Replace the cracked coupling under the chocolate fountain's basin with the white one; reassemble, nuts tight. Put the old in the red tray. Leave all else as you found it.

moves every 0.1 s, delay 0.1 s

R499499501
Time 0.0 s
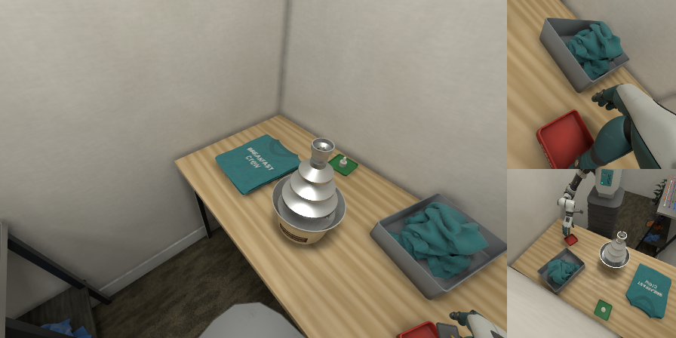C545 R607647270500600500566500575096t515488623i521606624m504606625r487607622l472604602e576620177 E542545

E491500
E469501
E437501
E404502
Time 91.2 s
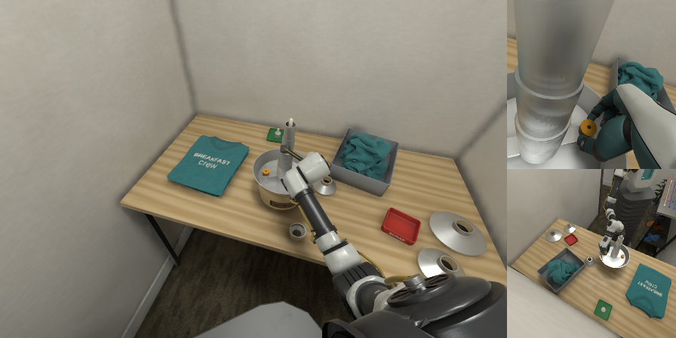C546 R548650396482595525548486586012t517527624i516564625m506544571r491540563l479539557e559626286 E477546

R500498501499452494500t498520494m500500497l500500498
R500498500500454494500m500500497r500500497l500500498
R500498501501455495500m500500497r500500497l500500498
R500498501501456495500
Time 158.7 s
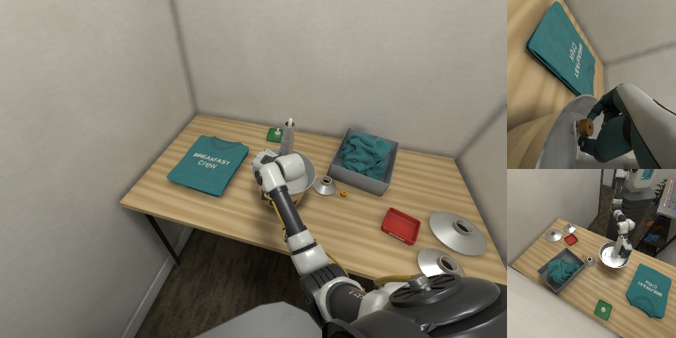C546 R513650396520587545423485563015t515526624i516567625m507544565r491540559l478539553e540628285 E477546

R496498502496548505500t500497500m500500501
R497498502497550505500i499501500m500500504r500500502l500500502
R499499503498552506500i499502500m500500506r500501505
R500498503499553506500m500500506r500500505l500501504
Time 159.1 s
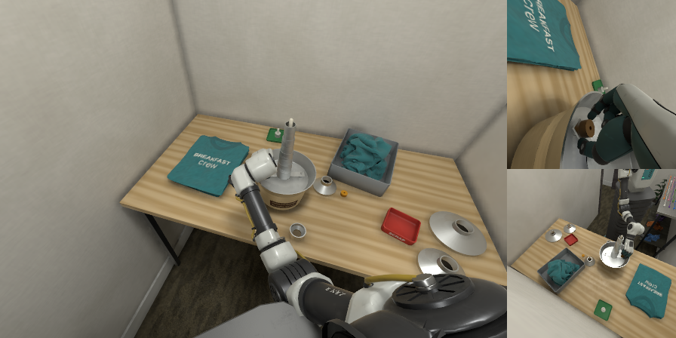C546 R513650396535591521478486597019t515522624i516569625m507543568r491539560l478539554e524626287 E477546

R500497503501554506500m499500505r500501503l500500503
R501497502502553506500t500504500i500497500r499500503l501500504
R501497501503549505500
R501497500503544504500t500504500r500500502
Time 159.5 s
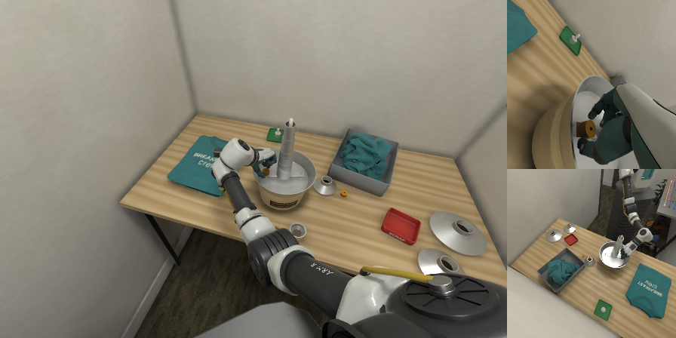C546 R513650396532595496549487586018t515524624i516570625m506543574r490540565l479539558e513615299 E477546

R501496499503529502500t500499500i499497500l500500501
R501497498501509500500
R500499498499485499500i499497500
R498498497497467497500t500503500i500499500
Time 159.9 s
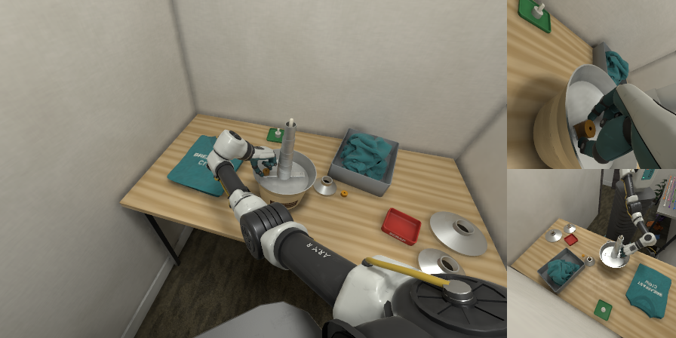C546 R513650396528596490573486567017t515524624i515567625m506543574r490540566l479539560e509604309 E477546

R498499496497455495500t500501500
R498498496498451494500t500504500i500498500
R499499496499449493500
R499499496500448493500t501511498i502490498m500500498r500500498l500500498
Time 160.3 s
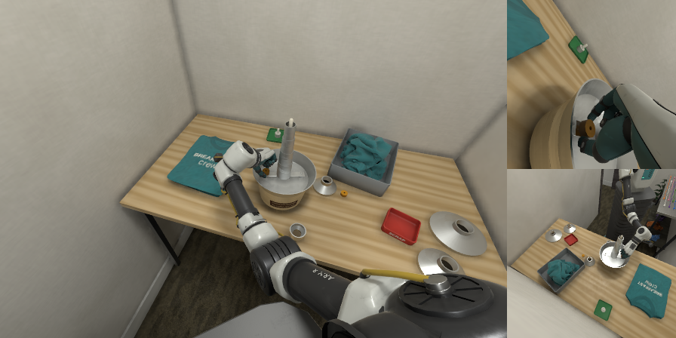C546 R513650396536593505520487597014t515525624i515566625m506543574r490540566l479539560e514617296 E477546

R500499495502449493500t501517495i503483494m500500497r500500497
R501499495503449493500t501519494i503481493l501500497
R502499496504450494500t501519494i503481493m500500497r500500497l501501497
R502498496504453495500m500500497r500500497
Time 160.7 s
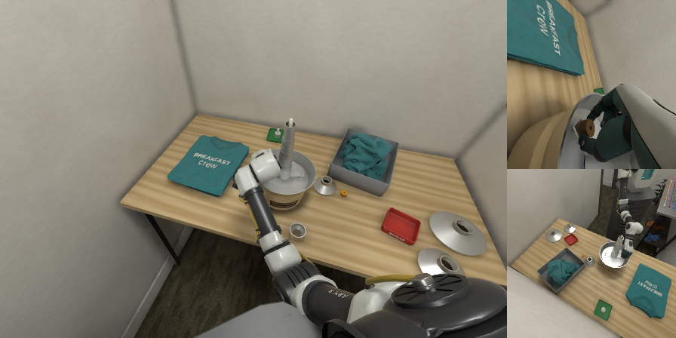C546 R513650396530589536444486582011t516528624i516564625m506543571r490540563l479539557e530628285 E477546

R502498497504461497500t500510497i501489497m500500499r500500499l500500499
R501498498502475498500t500501500i499499500m500500502r500500502l500499501
R500498499500496500500t500498500i499502500m500500502r500500502
R498498501498519502500t499497500i500503500l500500502
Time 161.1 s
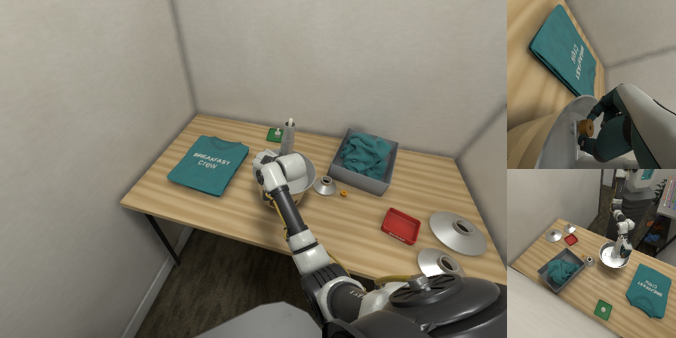C546 R513650395517586548418486555013t517527624i516566625m506543570r491540563l479539556e541628286 E477546

R497498502496536504500t499497500l500500501
R496498502495546505500
R497498502496549506500i500502500m500500501r500500501l500500501
R498499503498551506500i499502500m500500502r500500502
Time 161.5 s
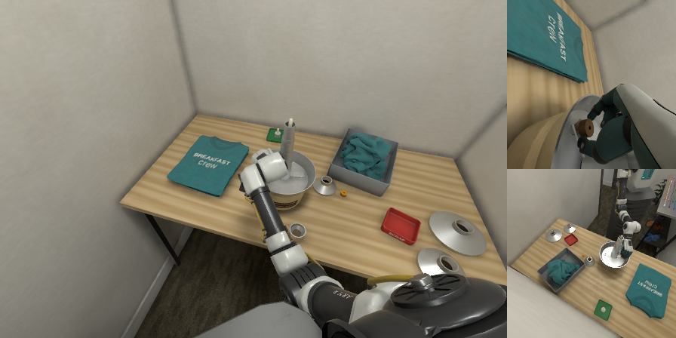C546 R513649396533590527463486592017t516524624i516568625m506543571r491540564l479539557e525626287 E477546

R499499503499553506500t499499500i499502500m500500502l500500502
R500498503500554506500i499502500m500500502
R500497502501554506500t500504500i500496500m500500502r500500501
R501497501503551506500t500504500
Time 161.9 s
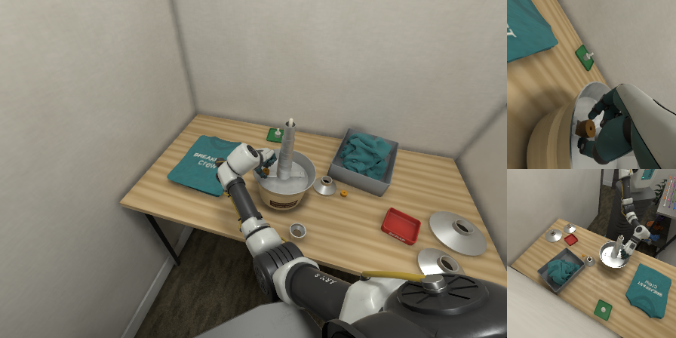C546 R513650396535594504526487596019t515523624i515571625m506543573r491540565l478539559e516620294 E477546

R501496500504548505500
R501496500503535503500t500501500i500499500
R501496499501518501500t501506499i501494499m500501499r499500499l500500499
Rt501514496i501487496m500500497r500500497l501500497
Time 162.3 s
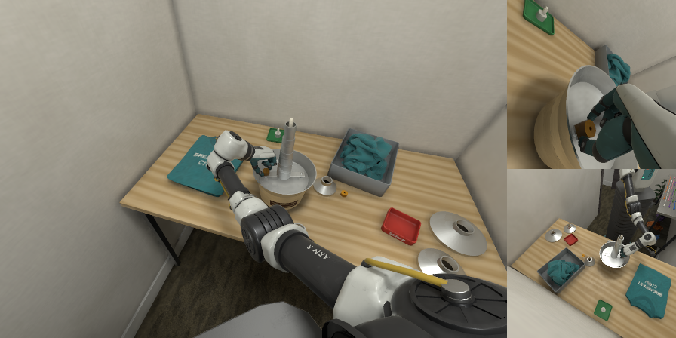C546 R513650396527596490574486566015t515525624i516567625m506543574r491540566l478539559e509605308 E477546

Rt502519494i502483494
Rt502518495m500500497r500500497
Rt502519495i503483495m500500497r500500497l501500498
Rm500500497l501500498
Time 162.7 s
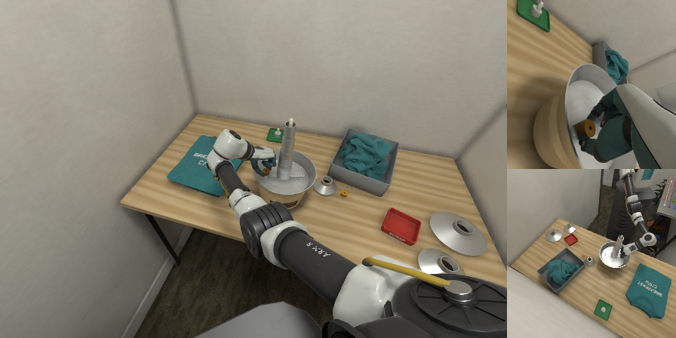C546 R513650396527596489575487564012t515527624i515564625m506543571r490540562l479539557e509604309 E477546

R500498499m500500497r500500497l500500498
Ri502483494m500500497r500500497l500500498
hold
Rm500500497r500501498l500501498
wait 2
R499499498499483498500m500501498r499501499l500501499
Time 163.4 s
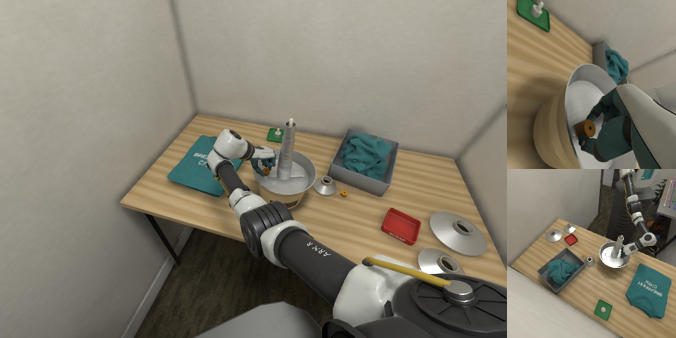C546 R513650396527596489575487565012t515527624i516564625m506544565r491540558l479540553e509603310 E477546

R499499498498467496500
R499499497497456495500
R499499496497452494500m500501499r500501499l500501499
R499499496499449493500
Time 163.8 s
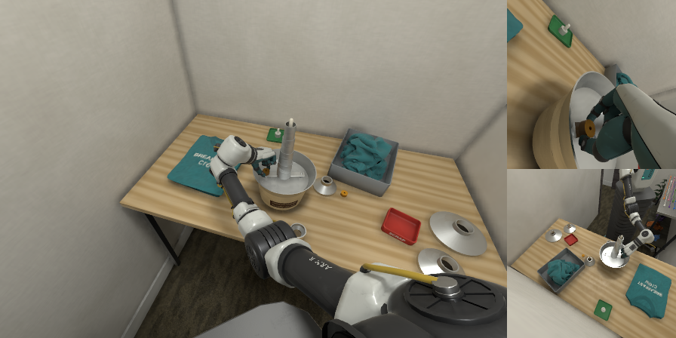C546 R513650396534594499539487591012t515527624i516564625m506545563r490541557l478541552e514617297 E477546

R500499495500448493500
R501499495502448493500r500502499
R501499495503448493500
R502499495504450494500
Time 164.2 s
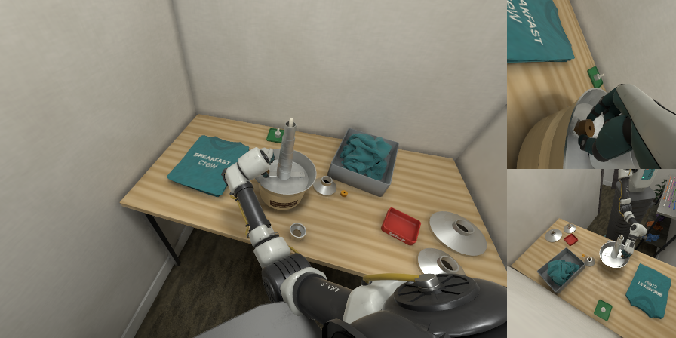C546 R513650396535591524469487594012t516527624i516564625m506545562r490543556l478542551e526626287 E477546

R503499496504453495500
R502499496504459496500t500511497i501489497
R501498497503473498500t500502500i500498500
R500498499501492500500t499498500i500501500
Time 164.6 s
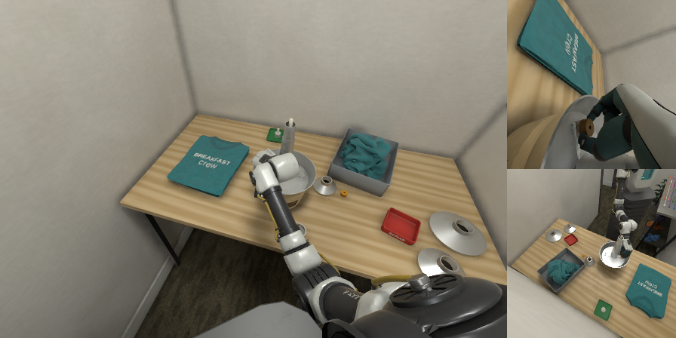C546 R513650396521587544424487563012t516528624i516565625m506545562r490543556l478542551e539628286 E477546

R499499500499517502500t499495500i500503500
R497499501497535503500
R496499501496545505500
R496497503496549506500i500501500
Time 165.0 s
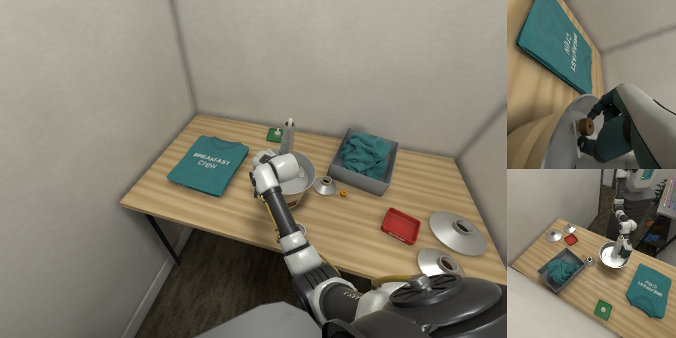C546 R513650396528588537439486578018t516524624i516569625m506545562r490543556l478542551e530628285 E477546

R498498503498551506500t500499500m500499504r500500503l500499503
R499498503499552506500i500502500m500498507r500498505
R500498502500553506500t499499500m500499508r500497507l501498506
R500497502502553506500t499503500i499497500m500500508r500497508l501498507
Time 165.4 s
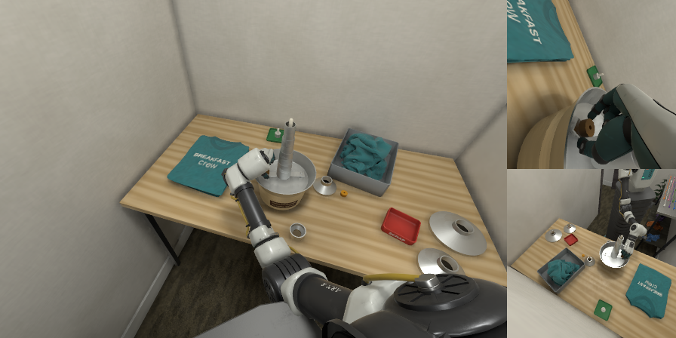C546 R513650396536592514497487599019t516523624i516570625m506544566r490543558l478541553e519623291 E477546

R500497501503551506500t499504500i499495500
R500497501504548505500t500504500
R501496500503537503500t500501500i500498500m500500501
R501496499502520501500t501506499i501494498m500500499r500501499l500500499
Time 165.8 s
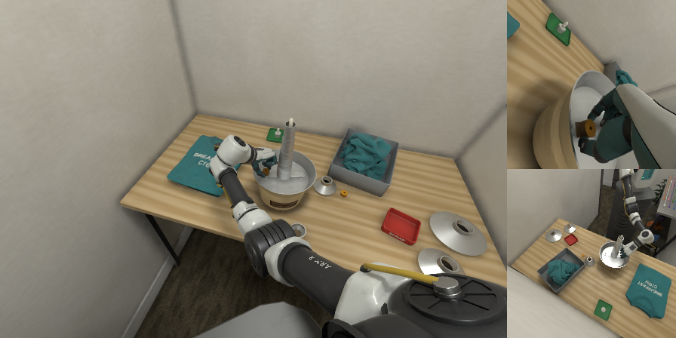C546 R513650396529595491568486572015t514525624i515566626m506544574r490540566l479539560e509605308 E477546

R500498498500497500500t502514497i502487496m500500497r500500497l500500497
R499499498498475498500i502488496l501500497
R498499497497460496500t502515496i502488496m500500497r500500497
R498499496497453494500t501517496i502486496m500500497r500500497l501501497
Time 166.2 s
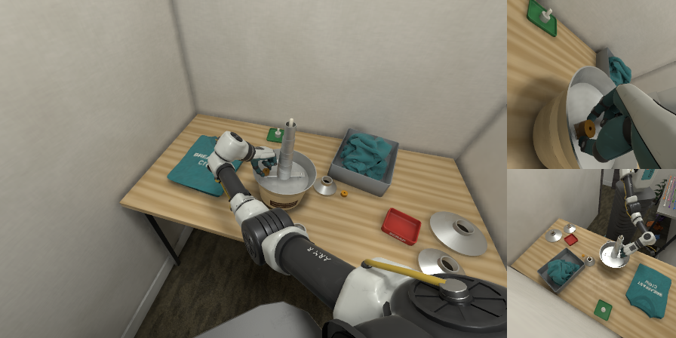C546 R513650396530595492565486575013t515526624i516564625m506544571r490540564l479539557e510608305 E477546

R499499496498450493500t501518495i502484495m500500497r500500497
R499499496499449493500t501519494i503482494m500500497r500500497
R500499496501449493500i503482494m500500497r500500497l500500498
R501499495502448493500m500500497l500500498
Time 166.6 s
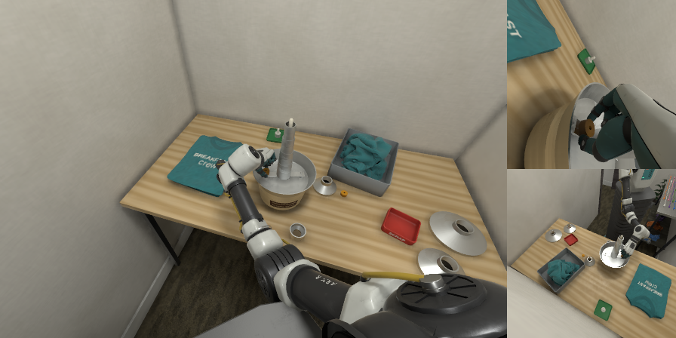C546 R513650396537592512502487599012t516527624i515564625m507544568r490540560l479540555e518622292 E477546

R501499495503450494500t500518495m500500497r500501497l500500498
R502499496504452495500
R502499496504455496500t500514496i502485495l500501499
R502498497503468497500t500505499i501494499r500500501l500501500
